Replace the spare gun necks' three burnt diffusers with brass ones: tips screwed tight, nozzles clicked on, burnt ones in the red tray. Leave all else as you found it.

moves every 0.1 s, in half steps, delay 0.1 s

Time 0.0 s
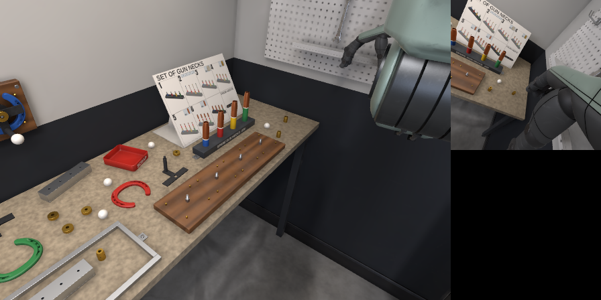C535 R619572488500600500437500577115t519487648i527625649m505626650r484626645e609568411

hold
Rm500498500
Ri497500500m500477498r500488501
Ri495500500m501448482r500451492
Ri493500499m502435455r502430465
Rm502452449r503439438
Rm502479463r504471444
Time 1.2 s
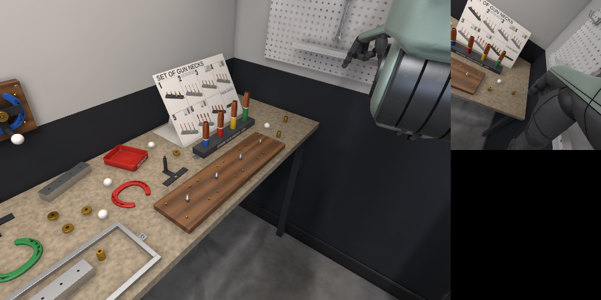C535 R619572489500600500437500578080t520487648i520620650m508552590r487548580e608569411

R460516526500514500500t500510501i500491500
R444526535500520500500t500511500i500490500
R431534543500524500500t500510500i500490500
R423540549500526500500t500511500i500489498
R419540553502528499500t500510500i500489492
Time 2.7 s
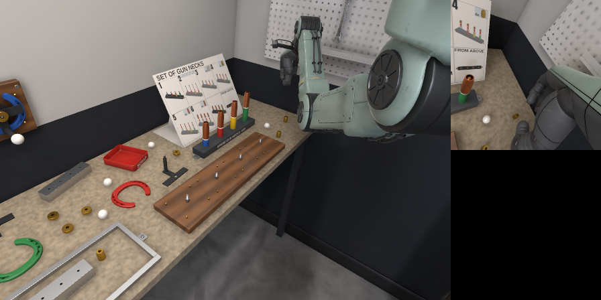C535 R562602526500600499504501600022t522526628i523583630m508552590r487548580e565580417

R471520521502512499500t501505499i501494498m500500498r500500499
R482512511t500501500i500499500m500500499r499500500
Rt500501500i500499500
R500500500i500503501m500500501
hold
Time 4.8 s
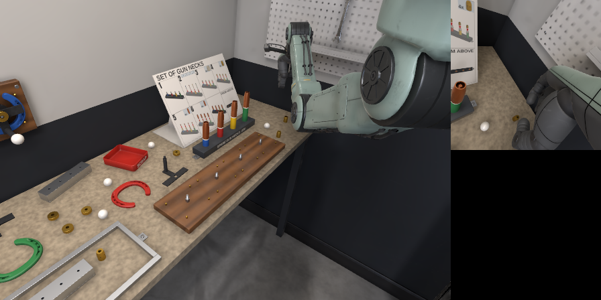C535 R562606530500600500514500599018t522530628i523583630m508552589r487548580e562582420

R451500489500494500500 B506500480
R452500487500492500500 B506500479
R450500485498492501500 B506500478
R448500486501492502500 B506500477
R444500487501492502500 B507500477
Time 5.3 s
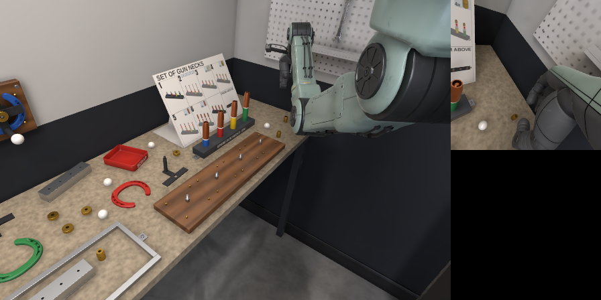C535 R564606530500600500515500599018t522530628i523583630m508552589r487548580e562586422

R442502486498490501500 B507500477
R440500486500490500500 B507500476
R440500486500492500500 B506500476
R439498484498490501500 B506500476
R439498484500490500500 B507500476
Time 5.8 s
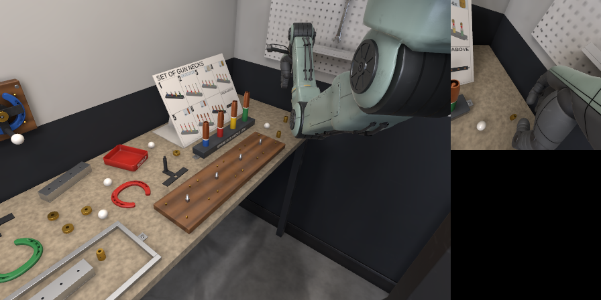C535 R565606530500600500516500599018t522530628i523583630m508552589r487548580e563589423

R440500486500490500500 B507500476
R438502487500490500500 B507500476
R438502487498492501500 B507500476
R437500485498492501500 B506500476
R440498486500490500500 B506500477
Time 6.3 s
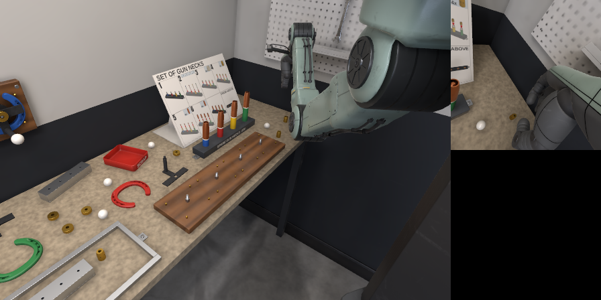C535 R565606530500600500516500599018t522530628i523583630m508552589r487548580e563592425

R440498486501490502500 B506500478
R438500487501490502500 B506500479
R440502488500492500500 B506500480
R445500489498492501500 B506500480
R449498490498492501500 B505500481
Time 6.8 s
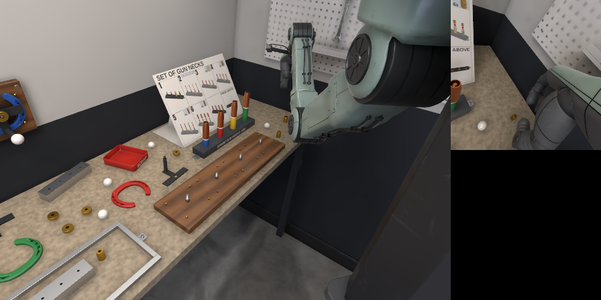C535 R564606530500600500515500599018t522530628i523583630m508552589r487548580e563594427

R451500489500492500500 B505500482
R451500489500492500500 B505500484
R451500489500492500500 B504500485
R456500492500494500500 B503500486
R460500491500494500500 B504500487
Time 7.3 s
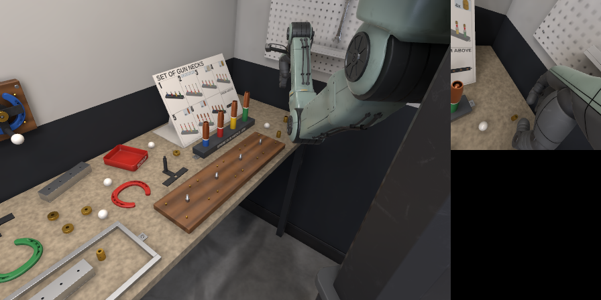C535 R563606530500600500514500599018t522530628i523583630m508552589r487548580e562596427

R464498492500494500500 B504500489
R465500495499494502500 B503500491
R470500496499496502500 B502500492
R474498495500496500500 B502500493
R478498496 B501500495
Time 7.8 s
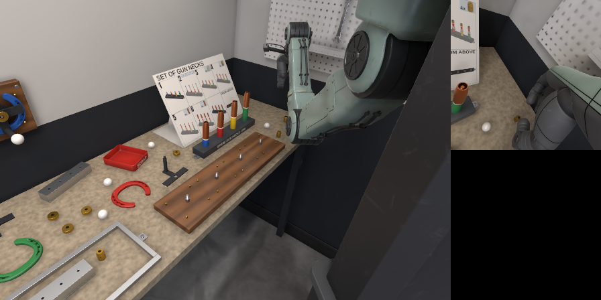C535 R561606530500600500514500599018t522530628i523583630m508552589r487548580e562597428

R483500499500498500500 B501500496
R487502498500498500500
R489502499500498500500
R489500499500498500500
R491498498
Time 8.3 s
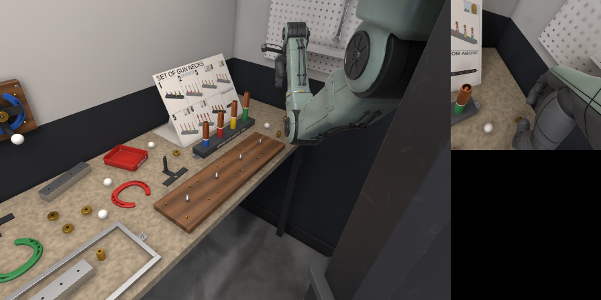C535 R558606530500600500512500599018t522530628i523583630m508552589r487548580e561597428

hold
hold
hold
R500498500500512500500
R498494501500528500500
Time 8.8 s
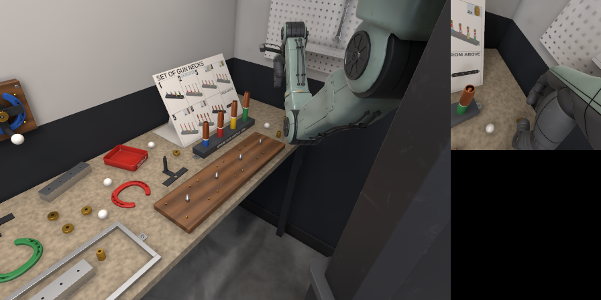C535 R557606530500600500513500599018t522530628i523583630m508552589r487548580e560597428

R496494499500542500500
R496498499500552500500
R496500499500552500500
R498502501499546498500
R500504500499536498500
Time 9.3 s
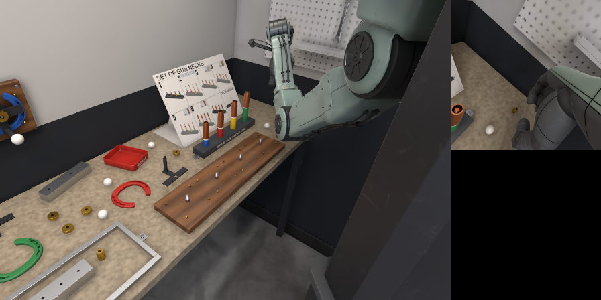C535 R557605530500600500557500582018t522530628i523583630m508552589r487548580e553594430

R498504501500524500500
R498502501500512500500
hold
hold
R488488501502498501500
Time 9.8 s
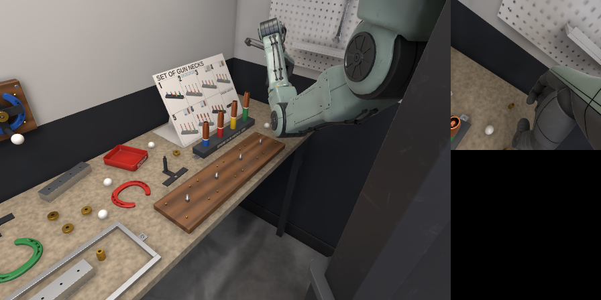C535 R556606530500600500566500575018t522530628i523583630m508552589r487548580e551593431

R474474503506496505500
R454470507507494508500
R438476510507494508500
R425496513507492508500
R419520515507490510500
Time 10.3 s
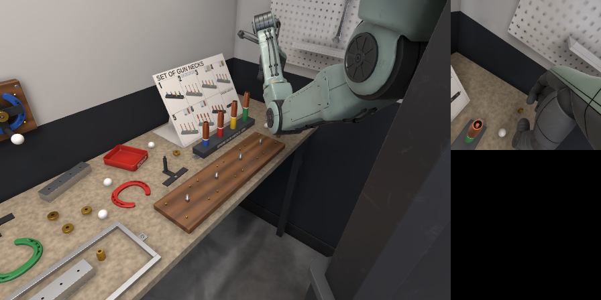C535 R542601532493600506561500579018t522530628i523583630m508552590r487548580e546591432

R427546513507492510500
R443562510507494510500
R468574505508494512500
R492576500510494512500
R503570497507496510500
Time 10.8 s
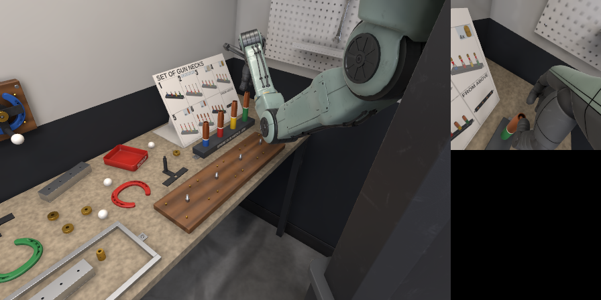C535 R529617535483598512556500583018t522530628i523583630m508552590r487548580e545598425

R504556499504498507500
R502538499503498503500
R502526499
hold
R502504499
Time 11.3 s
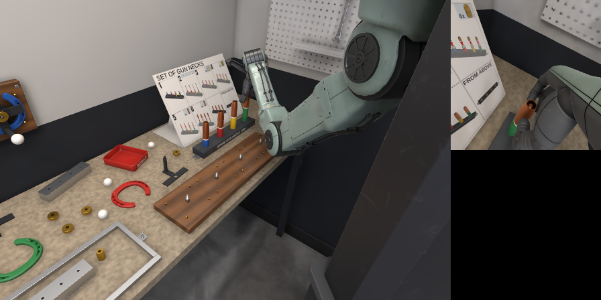C535 R529627535479597513555500584018t522530628i523583630m508552590r487548580e547602421

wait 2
Rt500501500i500498500
Rt500505500i500495500
hold
Ri500495500
Rt500500501i500495500
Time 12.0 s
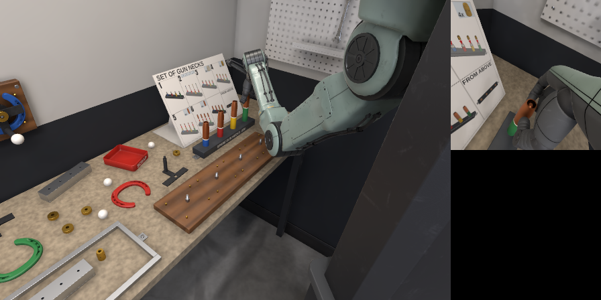C535 R529627535479597513555500584013t522534628i523579630m508552589r487548580e547603421

Rt500497500i501495500
Rt500498500i500499500
Rt501510496i502491495m500500498r500500498
Rt503521491i504481489m500500496r500500496
Rt503528486i505475484
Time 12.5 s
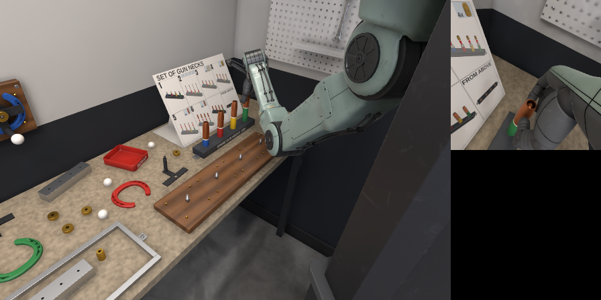C535 R529627535479597513555500584009t522535628i524574630m508552588r487548579e547603421

R500496500m500500496r500500496
R499490502t502528485i503473483m500500496r500500497
R500482500m500500496r500500497
R500466500m500500496r500500497
R502448499i506473481m500500496r500501497
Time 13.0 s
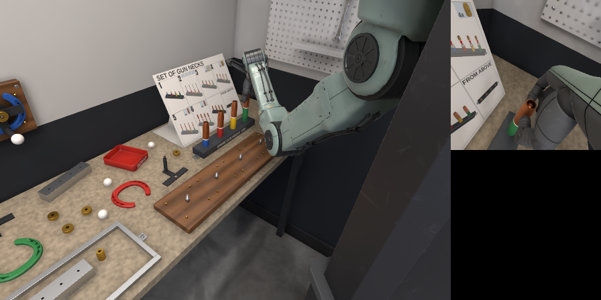C535 R529626535480597513555500584007t521537629i524574632m508552582r487548573e547602422

R501436498
R500434500t504527484m500500497r500501497
R500432500
R502438501m500501498r499501498
R513466509
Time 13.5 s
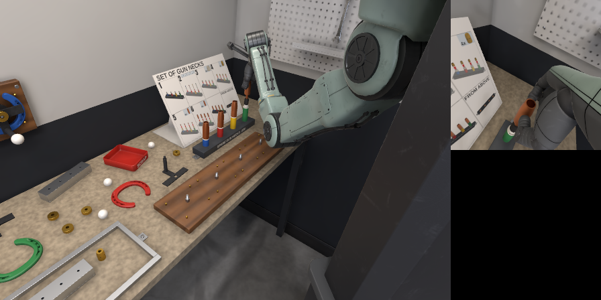C535 R529610535479597514555500584007t522537629i524574632m508553577r487550569e546598426

R526502517m500501499r500502499
R537534529
R546552537
R550566537
R550574537
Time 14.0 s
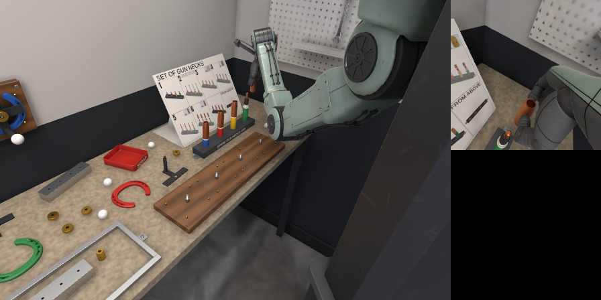C535 R538614542479597513555501584008t522537629i524574632m508554576r487552568e551595430

R548580536
R545582535
R542582536502502499500
R539578534
R533568528
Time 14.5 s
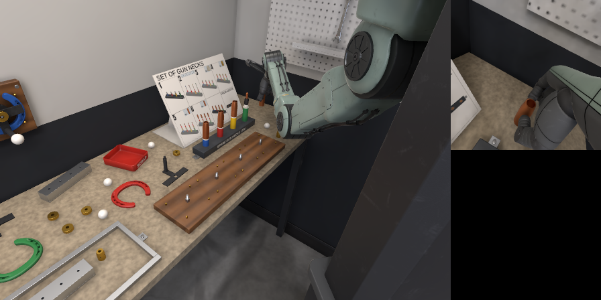C535 R551636552479597513555501583008t522537629i524574632m508554576r487552568e557592433

R527558521
R517542516502502499500
R511530509
R506516505
hold
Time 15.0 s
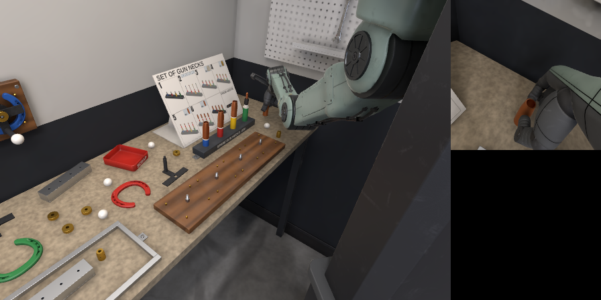C535 R556649557480597513556501583008t522537629i524574632m508554576r487552568e559589436

hold
hold
R499510498504500499500t503525485i506474482
R499518498508500500500t503521488i505477485m500501499r499500499
R499516498t502517491i504481488
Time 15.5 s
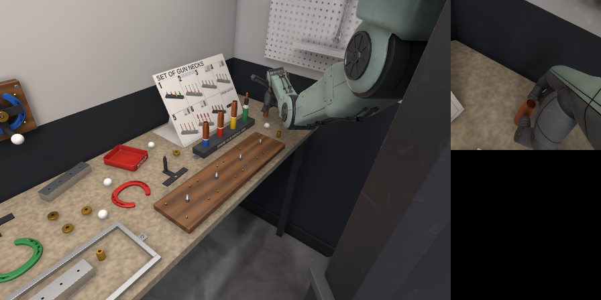C535 R556651557480597515556499583008t522537629i524574631m508554576r487552568e559591434

R500508500t501513493i503485491
Rt501511495i503487493
Rt500509496i502489494
Rt500508497
Ri501490495
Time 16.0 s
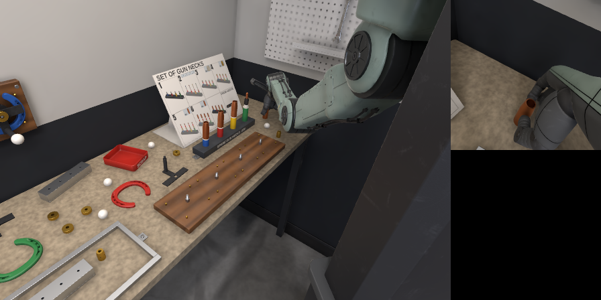C535 R556652557480596517556497583009t523536629i524574631m508555575r486552567e559591434

Rt500506498i501493497
Rt500502499i500498499
Rt500500499i501500500
Rt500499500i500501500
hold
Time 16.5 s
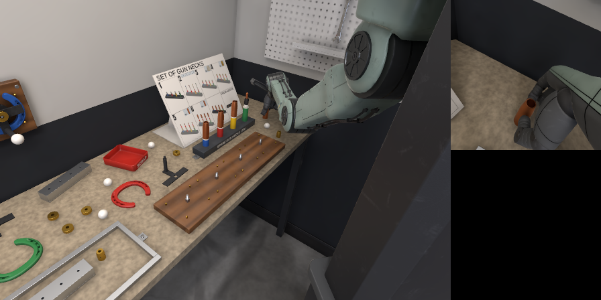C535 R556652557480596517556497583011t522535629i524576631m508555575r486552567e559591434

Rt500498500
Rt500496500i500502500
Rt500493500i499508499m500499504r500498504
Ri499508499m500499507r501497507
R500500500t500498500i499505499r501497508
